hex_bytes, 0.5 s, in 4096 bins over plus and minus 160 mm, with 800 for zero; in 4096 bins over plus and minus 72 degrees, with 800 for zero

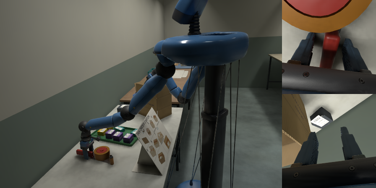R 20 496 1785, -53 79 31, -68 -18 -71, 45. L -418 833 1281, 0 100 0, -34 0 -94, 55. Base. Camera 850, -2 30 95, 100 7 0

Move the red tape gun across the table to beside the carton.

80080080080080080085B7FA7FA80E800800800E05800800800
